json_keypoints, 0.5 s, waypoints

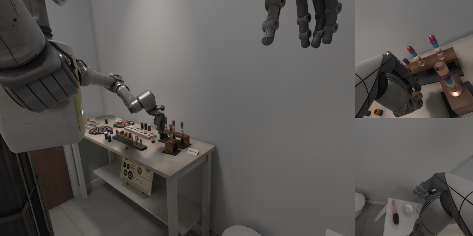R 500 -454 1338, 0 0 -100, 100 0 0, 104, tips 9 -10 133, 25 112 135, 7 113 135, -11 113 131. L 505 302 928, 0 0 -100, -68 -73 0, 11, tips 16 -37 134, 26 -65 135, 7 -63 136, -11 -46 63. Base. Camera 169 -697 1298, 39 88 -27, 91 -42 -2
{"right": {"points": [499.8, -454.2, 1457.8, 437.7, -454.1, 1337.9, 561.4, -454.0, 1337.6], "thumb": [8.8, -10.0, 133.1], "index": [24.9, 112.3, 134.9], "middle": [6.5, 112.7, 135.3], "ring": [-11.4, 113.1, 131.3]}, "left": {"points": [504.4, 302.4, 1047.9, 494.1, 290.7, 927.9, 515.0, 313.1, 927.9], "thumb": [16.3, -37.0, 134.1], "index": [25.9, -64.8, 135.0], "middle": [6.5, -62.8, 135.8], "ring": [-10.6, -45.5, 63.2]}, "base": [0.0, 0.0, 0.000]}

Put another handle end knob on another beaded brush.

{"right": {"points": [499.8, -454.1, 1457.7, 437.7, -454.0, 1337.8, 561.4, -454.0, 1337.6], "thumb": [8.8, -9.9, 133.1]}, "left": {"points": [538.9, 320.2, 1072.6, 535.2, 310.3, 952.6, 542.5, 328.9, 952.5], "thumb": [15.3, -43.1, 133.0], "index": [24.9, -63.0, 134.6], "middle": [6.2, -60.1, 134.0], "ring": [-10.6, -45.5, 63.1]}, "base": [0.1, 0.1, 0.000]}
